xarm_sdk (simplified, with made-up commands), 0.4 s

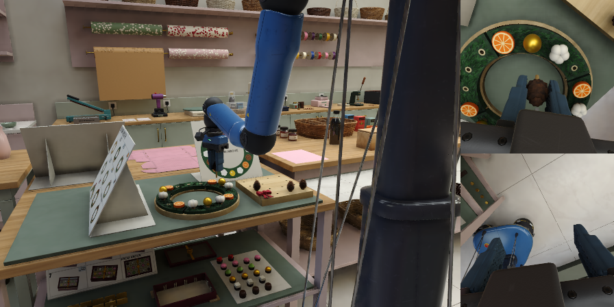R 554 -415 210, 0 0 -100, 0 -100 0, 94. L 471 363 132, -1 -2 -100, -77 -64 2, 28. Base. Camera -683 404 466, 97 -8 -24, -9 -100 -1
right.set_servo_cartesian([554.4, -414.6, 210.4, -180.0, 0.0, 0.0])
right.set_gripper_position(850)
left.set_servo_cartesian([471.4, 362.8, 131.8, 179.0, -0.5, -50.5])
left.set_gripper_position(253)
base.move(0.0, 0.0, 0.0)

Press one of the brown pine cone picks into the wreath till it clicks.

right.set_servo_cartesian([554.4, -414.5, 210.4, -180.0, 0.0, 0.0])
left.set_servo_cartesian([507.0, 460.3, 121.1, 179.6, -0.1, -51.0])
left.set_gripper_position(0)
base.move(-0.1, 0.0, 0.0)
